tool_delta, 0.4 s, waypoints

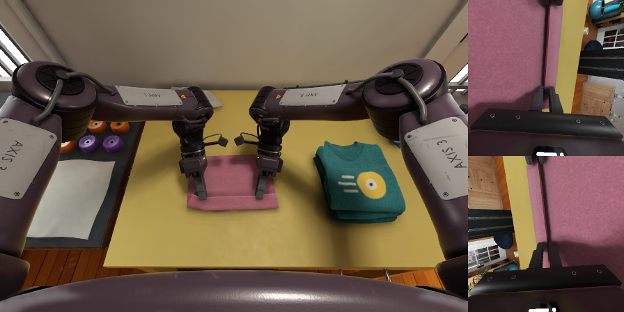R 74 610 273, -17 71 -68, 1 69 72, 11. L -91 610 269, 17 71 -68, 0 -69 -72, 11. Base. Head 0 56. Camera 1416, 0 83 55, 100 0 0

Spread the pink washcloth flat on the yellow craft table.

R500501499472500495508 L500499499529500505509 B501500500
